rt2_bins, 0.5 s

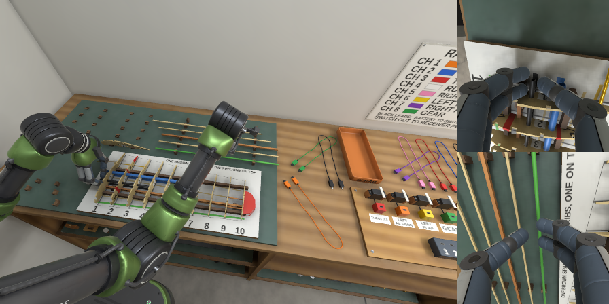R 667 -345 101, 14 3 -99, -97 -19 -14, 9, tips 0 -14 146, 12 12 147, -12 13 147. L 424 20 56, -20 -4 -98, 96 19 -20, 9, tips 0 14 146, 12 -12 146, -12 -13 147. Base. Camera 225 -468 650, 59 17 -79, 33 -94 4

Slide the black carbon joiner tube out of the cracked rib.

0 128 128 128 128 128 128 236 128 128 128 128 128 128 128 128 128 128 128 128 128 128 128 255 128 122 127 128 133 128 128 134 127 128 128 128
